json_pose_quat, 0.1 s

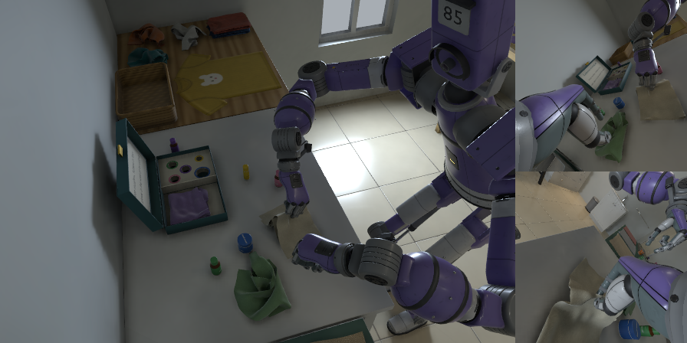R 508 -32 59, 26 6 -96, -14 99 2, 0, tips 14 36 123, 17 52 124, 7 45 64, -10 43 57. L 549 194 173, 17 -20 -97, -62 74 -26, 14, tips 15 -27 124, 15 -67 125, 6 -44 74, -10 -40 66. Base. Camera 750 624 971, -15 -68 -72, -96 27 -5
{"right": {"position": [0.508, -0.032, 0.059], "rotation": [0.131, -0.068, 0.989, 0.020], "gripper": 0.000, "thumb": [0.014, 0.036, 0.123], "index": [0.017, 0.052, 0.124], "middle": [0.007, 0.045, 0.064], "ring": [-0.010, 0.043, 0.057]}, "left": {"position": [0.549, 0.194, 0.173], "rotation": [0.045, -0.337, 0.933, -0.122], "gripper": 0.014, "thumb": [0.015, -0.027, 0.124], "index": [0.015, -0.067, 0.125], "middle": [0.006, -0.044, 0.074], "ring": [-0.010, -0.040, 0.066]}, "base": [0.000, 0.000, 0.000]}

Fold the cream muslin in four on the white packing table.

{"right": {"position": [0.508, -0.032, 0.063], "rotation": [0.131, -0.069, 0.989, 0.020], "thumb": [0.016, 0.041, 0.122], "index": [0.017, 0.049, 0.123], "middle": [0.007, 0.044, 0.064], "ring": [-0.010, 0.042, 0.057]}, "left": {"index": [0.015, -0.068, 0.125], "middle": [0.006, -0.044, 0.075]}}
